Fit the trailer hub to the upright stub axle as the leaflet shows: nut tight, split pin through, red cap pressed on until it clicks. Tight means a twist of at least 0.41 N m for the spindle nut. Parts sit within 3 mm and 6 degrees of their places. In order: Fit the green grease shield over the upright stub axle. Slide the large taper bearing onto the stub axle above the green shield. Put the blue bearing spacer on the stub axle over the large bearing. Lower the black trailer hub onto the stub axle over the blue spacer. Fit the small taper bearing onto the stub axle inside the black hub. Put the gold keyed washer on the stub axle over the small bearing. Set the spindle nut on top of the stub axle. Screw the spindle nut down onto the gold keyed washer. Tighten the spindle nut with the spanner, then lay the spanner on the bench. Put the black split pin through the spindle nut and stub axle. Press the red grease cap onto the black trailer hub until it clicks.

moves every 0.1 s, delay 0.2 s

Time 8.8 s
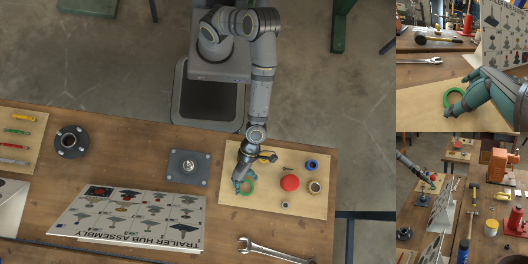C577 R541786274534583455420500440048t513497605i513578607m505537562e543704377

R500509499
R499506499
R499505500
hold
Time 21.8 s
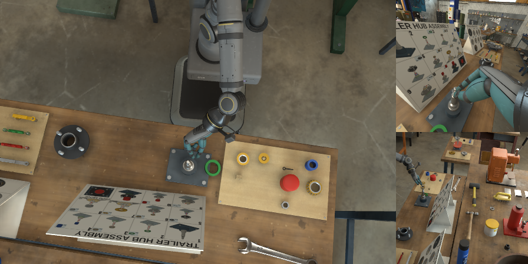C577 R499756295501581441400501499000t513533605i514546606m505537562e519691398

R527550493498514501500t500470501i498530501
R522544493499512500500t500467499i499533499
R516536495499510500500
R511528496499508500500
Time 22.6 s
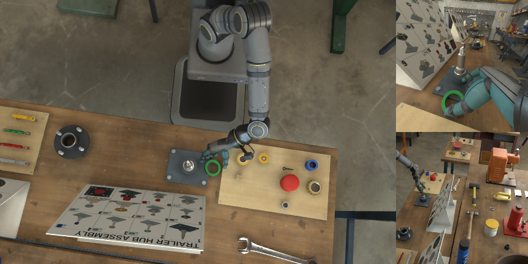C577 R513783293484579440403500526048t513498604i512581605m505537562e536701378

hold
R499500500
hold
hold
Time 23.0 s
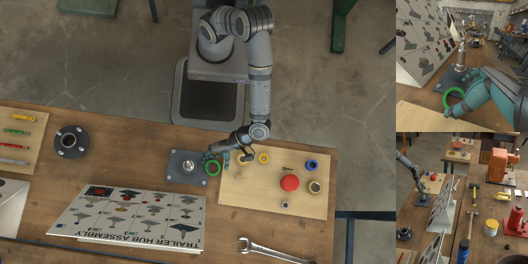C577 R514785293483578440404500527049t513497604i512581605m505537562e537702377

R498503498
R497507497
R496513495
R495516495
R496517496e508509491
R497515497e508508493
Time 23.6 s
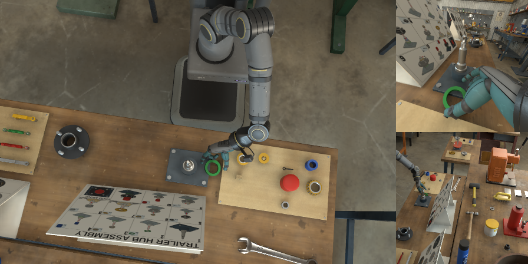C577 R513787292483578440404500527049t513497604i512581605m505537562e538703375

R498512498
R498510499
R498507499
R498508499t500504500i499496500
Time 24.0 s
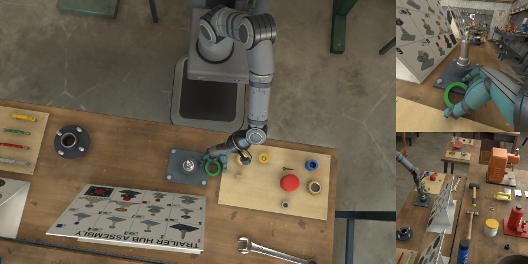C577 R512792291483578440404500527049t513497604i513581605m505537562e540706373

Rt500506500i499494500
Rt499507500i498493500
Rt498507501i498492501
Rt498507501i498491501
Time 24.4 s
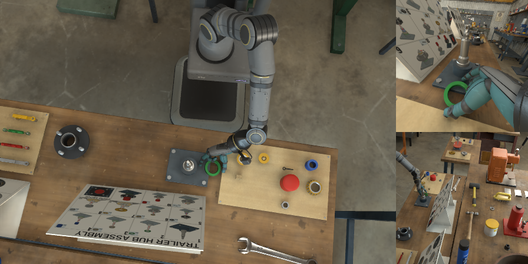C577 R512792291482578440404499527049t514498604i515581605m505537562e541706372

hold
hold
Rt497504500
hold
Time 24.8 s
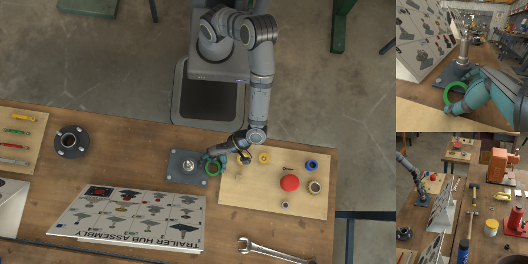C577 R512792291482578440404499528044t515501605i515580605m505537562e541706372

Rt497504500
Rt497501500i498497501
Rt498503500i498492501
Rt499509500i498486501m500500498
Rt500515500i499479500m500500497
Rt500515500i499479500
Rt500511499i499479499m500500497
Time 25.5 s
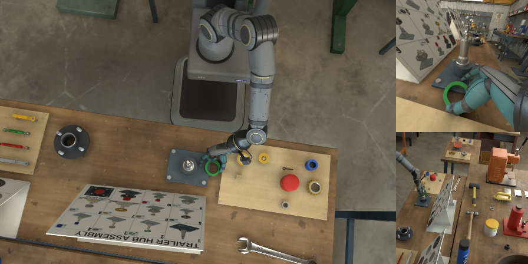C577 R512792291481578440404498528040t514506605i515580605m505537562e541707372

Rt500509498i499480498
Rt499509498i498479498m500500497
Rt499511497i498479497
Rt500512497i499478497m500500497
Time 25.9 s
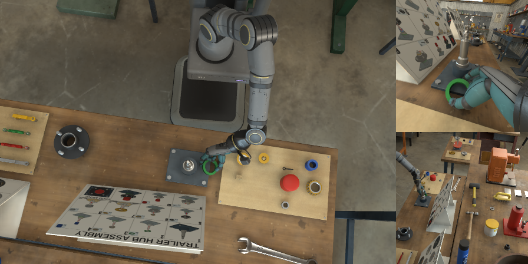C577 R511792291481578440404498528026t514516605i516573606m505537559e541707372

hold
Rm500500498
hold
Rm500500498
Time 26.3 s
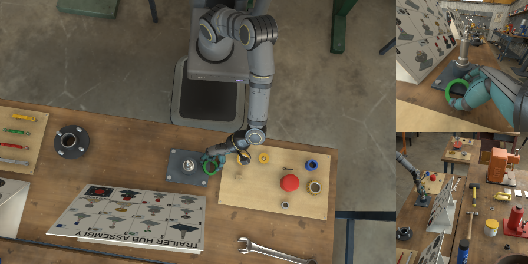C577 R511792291481578440404498528026t514515604i516570605m505537556e541707372

hold
Rt500511498i499484498
Rt499500501i499496501m500499502
Rt499487501i498508501m500499503
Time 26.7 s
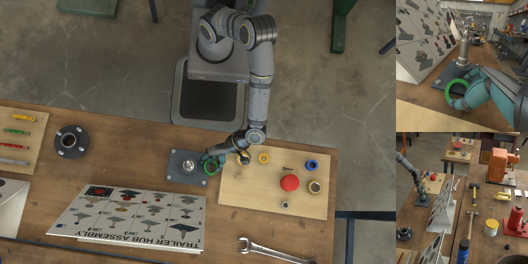C577 R511792291481578440404498528026t514515604i516569605m505538555e541707372

Rt499483500i498513500m500499506
Rt498482499i497513499m500500507
Rt499490499i496513498m500500505
Rt498489498i495510498m500500502
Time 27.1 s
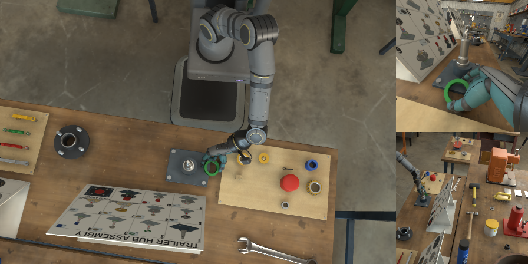C577 R513792291482578440404498527037t514505605i517573606m505537558e541707372

Rt498489498i495506498
Rt498488498i495503499
Rt497487497i494502498
Rt497486497
Rt497485496i494502498
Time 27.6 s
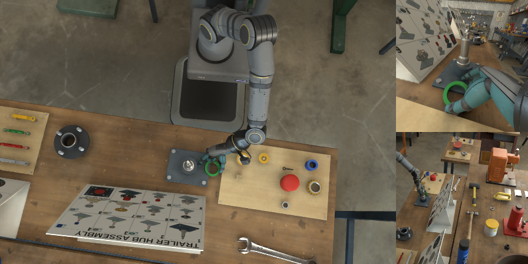C577 R512792291482578440404499527045t514503606i516584606m505537562e541706372

Rt497484496i493501498
Rt497483496i493501499
R502505499t497483496i492501499
R502498501499500498500t498482495i492501499
R503490503496501499500t498482495i492501499
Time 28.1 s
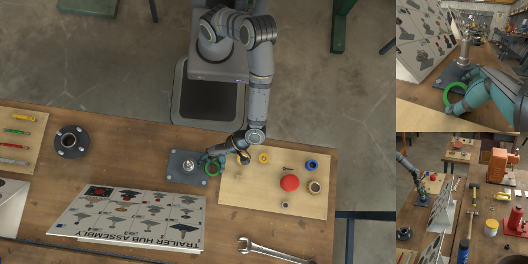C577 R511792291482578440404498527046t513501605i515583605m505537562e541707372

R503481505494501499500t498482495
R502474506493501500500t499498500i496499500
R500474506494501501500t501509503i502498501
R500479504495501501500t502511503i504498501
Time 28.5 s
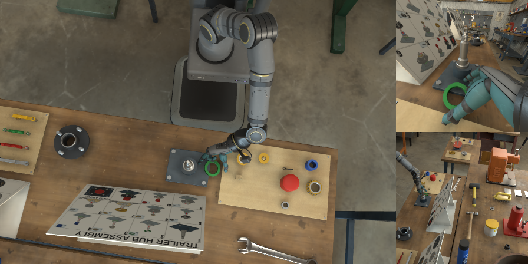C577 R512790291482576438404499527062t511486601i509584604m505537562e540705374

R499485503t502508502
R499491501i502499500
R499495501499500500500t500502500
hold
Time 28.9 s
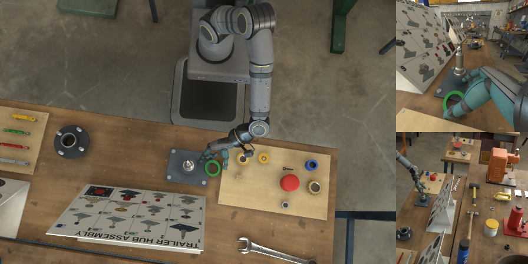C577 R513782293481572433404500528051t513495604i512582605m505537562e538701379

hold
hold
hold
R499504498
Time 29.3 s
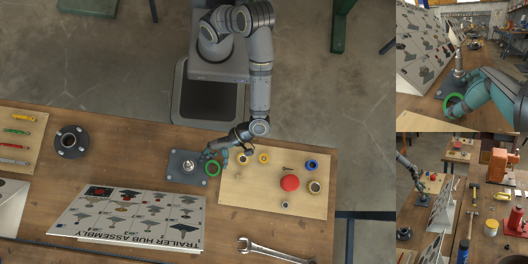C577 R512781293480571433404500528049t513497604i513581605m505537562e538701379

R499508496
R498513494
R498517494
R498519494
R498520495
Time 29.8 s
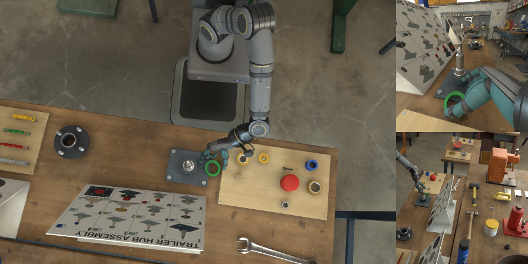C577 R512783292480571433404500528049t513497604i513581605m505537562e539702378

R498518496
R499516498
R499513499
R499510499500500500500
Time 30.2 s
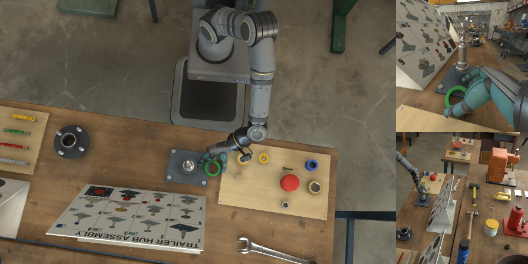C577 R512789291480572433404500528049t513497604i513581605m505537562e541705374

R499507499
R499507499
Rt500506500i499494500
Ri498494500
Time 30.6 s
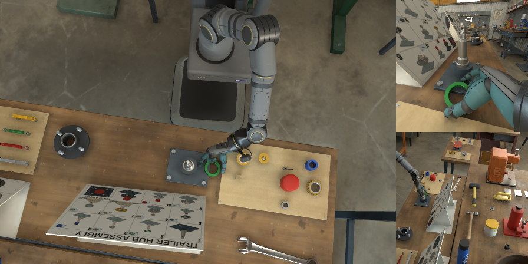C577 R512792290480571433404500529049t513497604i514582605m505537562e542707372

hold
Rt498506500i498492500
Rt498506500
Rt498506500i498491500
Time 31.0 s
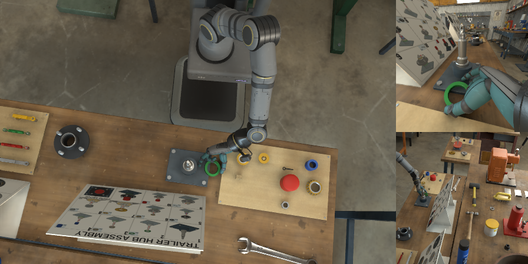C577 R512792290479571433404499529046t515501604i515581605m505537562e543707372

Rt499505500i497490501
Rt499505500
hold
hold
Rt499503500
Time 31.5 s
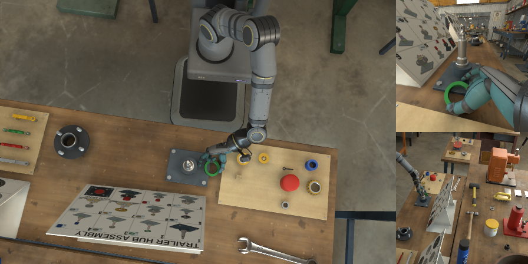C577 R512792290479571433404499529039t514506604i515580604m505537562e543708372

hold
Rt499503500i497495501
Rt499501500i498493501
Rt499507500i498487501m500500498
Rt500512499i499480500m500500497
Rt500515499i499477500
Rt499514498i498479499m500500497
hold
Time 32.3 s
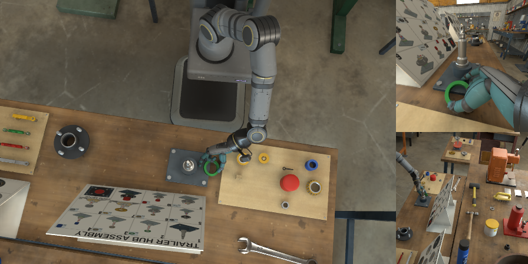C577 R512792290479571433404499529033t514512604i516578605m505537561e543708372

Rm500500497
hold
Rt500511498m500500497
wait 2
Rt499509499i499487500
Rt499499501i499497501m500500502
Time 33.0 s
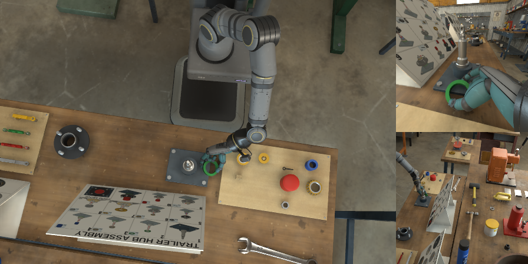C577 R511792290479571433404499529028t514514604i516571605m505537555e543707372

Rt498487501i498507501m500499506
Rt499483500i498510500m500499507
Rt498483499i497511499
Ri496510497
Rt498490498i495507498
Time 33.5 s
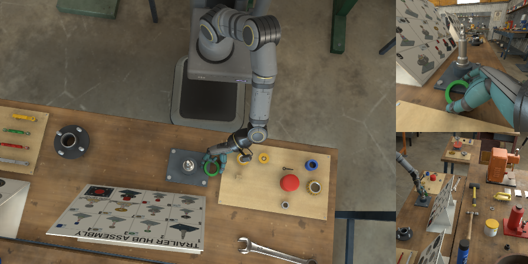C577 R512792290479571433404499529038t513505606i517575607m505536561e543707372

Rt498490497i495505498
Rt498489497i494503498m500501501
Rt498488497i494503498
Rt498487497
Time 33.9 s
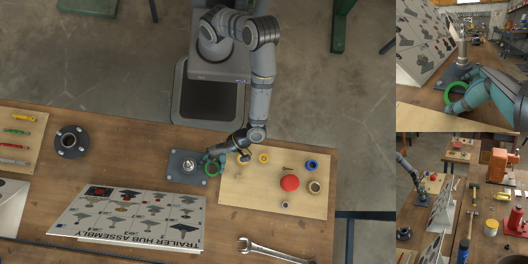C577 R512793290479571433404499528045t514502605i516583606m505536562e542707372

Rt498486497i493502499
R501503500t498486497
R501496501t498485497i492502499
R501488503t498485496
R501479505t497485496i492502498
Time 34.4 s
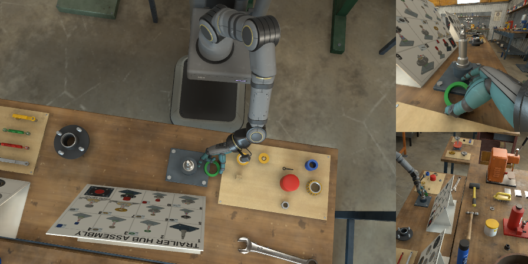C577 R511792290479571433404499528046t513501605i515582605m505537563e543707372

R500473506500501499500t500502501i498499500
R499474505t501508503i502498501e493488515
R499480504t501509503i503498501
R499486503t501506501i503498501
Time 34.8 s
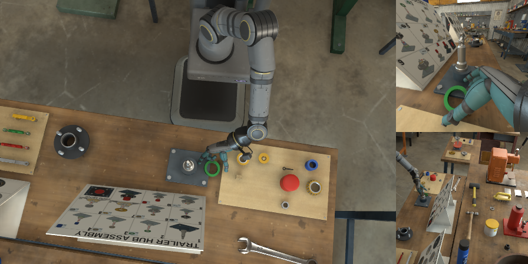C577 R512787291480571433404500528061t511487602i509584604m505537563e540704375

R499491502i502499500
hold
hold
hold
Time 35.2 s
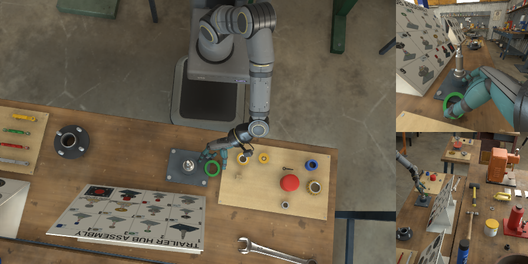C577 R512782293480572433404500529050t513497605i512581605m505537563e538701379

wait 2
R500503498
R500508496
R500513495
R500517495
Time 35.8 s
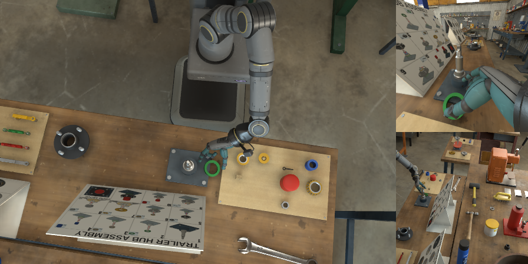C577 R512782293480571433404500529049t513497604i512581605m505537563e538701379

R500519495
R500520496
R500519497
R499516498
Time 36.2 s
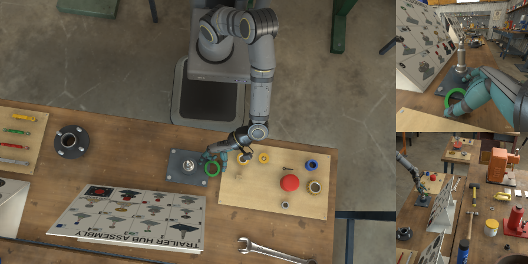C577 R512787291480571433404500529049t513497604i512581605m505537563e540704376

R499513499
R499510499
R499507499
R499507499
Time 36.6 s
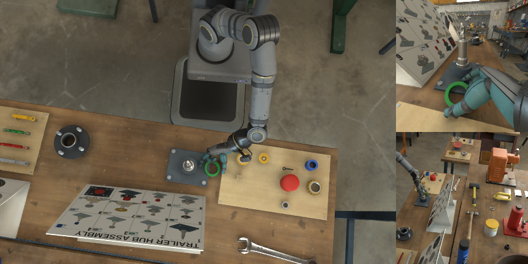C577 R512792290479571433404500529050t513497604i513582605m505537563e542707373

R499506499500500499500t499505500i498493500
hold
R498506498t498506500
Rt498506500i498491501
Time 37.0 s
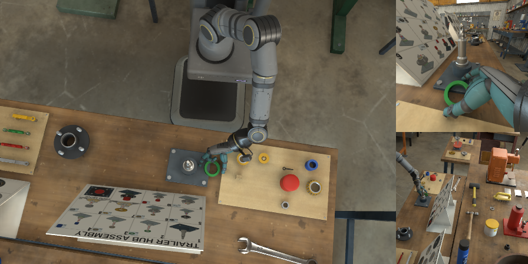C577 R512792291479571433404499529049t515498604i515582605m505537563e543708372

Rt497506500i497491501
Rt497506500
Rt497506500
Rt498505500
Rt499500500
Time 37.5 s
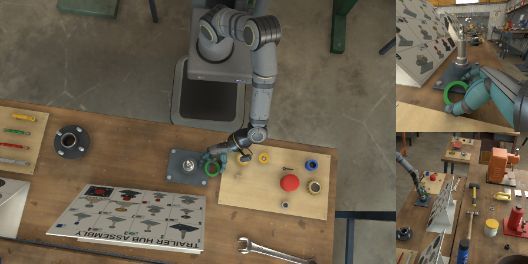C577 R512792291478571433405499530042t513504604i515581605m505537563e543708372

hold
Rt500503500i498493501m500500499
Rt500508500i498489501m500499498
Rm500500497
Rm500500497
R500505497t499505500i497488501m500500497
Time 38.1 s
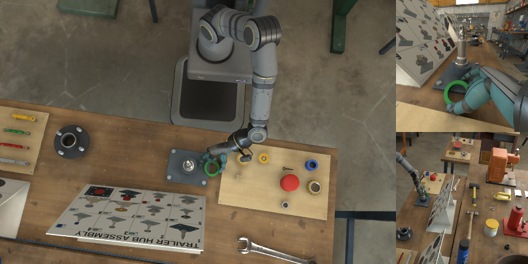C577 R512793291478571433405498530039t513507604i516581605m505537562e543708372

Rt499506500i497486501m500500497
Rt500506500i498485501
Rt500507499i498484500m500500498
Rt500507499i498483500m500500498
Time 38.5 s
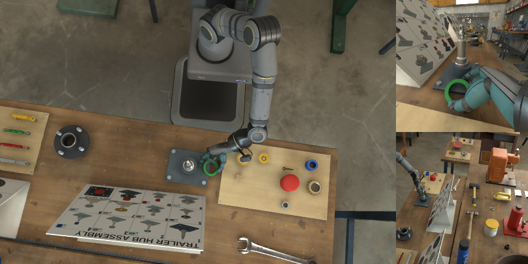C577 R512792291478571433405498530033t513512604i516580605m505537558e543708372

Rt500508499i498482499m500500498
Rt500509499i498482499m500500498
Rt500510498i498482498m500500498
Rt500511498i498482499
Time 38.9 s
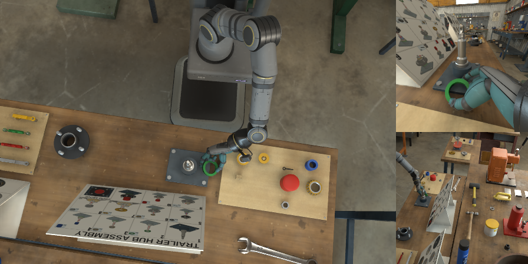C577 R512792291478571433405498530027t514516604i516575606m505537556e543708372

Rt499511498m500500498
hold
hold
Rt499509498i499486499
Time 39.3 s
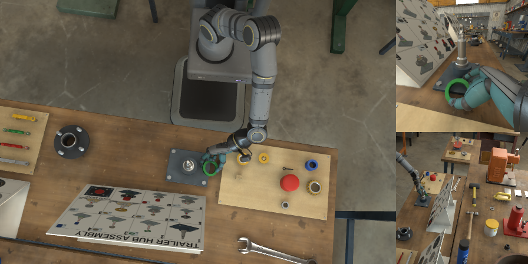C577 R512792291478571433405498530027t514516604i516572605m505538554e543708372

Rt499498501i499495501m500500502
Rt498486501i498506501m500500504
Rt498481500i498509500m500499508
Rt498482499i497510499m500499507
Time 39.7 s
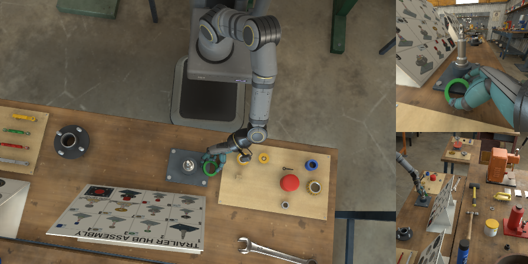C577 R512792291478571433405499530028t515515605i517573606m505537554e543708372

Ri496509498
Rt499488498i495507498
Rt498488497i494504498
Rt498487497
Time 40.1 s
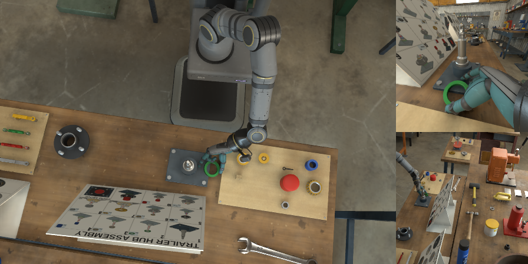C577 R512793290479571433404499529044t514503606i517583606m505536562e543708372

Rt498486497i494501499
Rt498485497i494501499
Rt498484496i493501499
Rt498484496i493501499
R501503499501496498500t498483496i492501499
R500500499502492498500t498483496
R499496499503486498500t498483495i491501498
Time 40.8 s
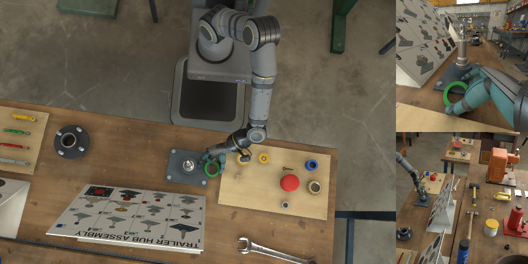C577 R511792290478571433404499529045t513501605i515582605m505536562e543708372

R497493499503481497500t497483495i492501498
R494489501504478498500t500501500
R493486501504477498500t501509503i497498500
R493485501504477499500t501511503i498500500
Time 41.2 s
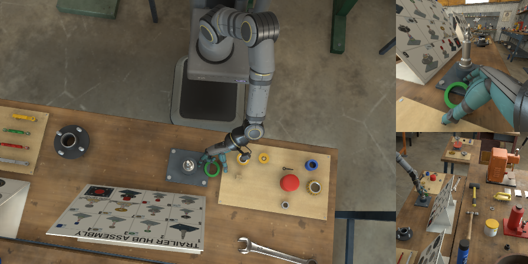C577 R512791290487573432401499517061t512486601i509584604m505536562e541705375

R493485500504477500500
R493486500504476500500i499502499
R493486500504476500500i499503499
R493486501504476501500i500504499
